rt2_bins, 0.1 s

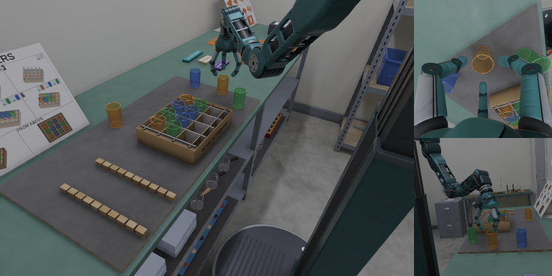R 470 -369 115, 0 0 -100, -48 88 0, 67, tips 0 -42 153, 36 21 153, -36 21 152. Base. Camera 57 622 569, 34 -72 -61, -88 -47 5

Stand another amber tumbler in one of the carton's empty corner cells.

0 128 129 122 128 128 128 145 128 130 128 126 126 128 130 128 128 128 128 128
